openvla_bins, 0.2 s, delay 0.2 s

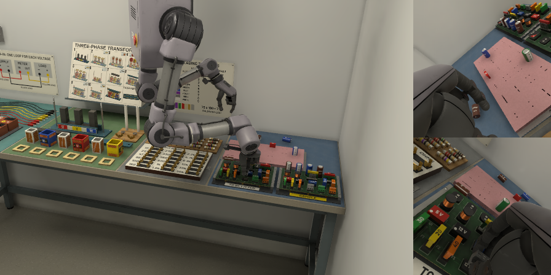R 153 135 1615, -3 89 45, 23 -43 87, 9, tips 16 34 124, 21 59 125, 5 58 125, -12 43 56, -28 40 51. L 97 -137 1927, -4 90 43, -95 -16 26, 21, tips 15 -22 124, 23 -71 126, 5 -43 74, -11 -40 66, -27 -37 59. Base. Camera 844, 3 -91 -42

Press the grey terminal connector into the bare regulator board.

127 130 129 128 126 127 0 128 128 128 128 128 128 128 128 128 128 128 128 128 128 128 128 128 128 128 128 128 55 128 128 128 128 128 128 128 128 128 128 128 128 128 128 128 128 128 128
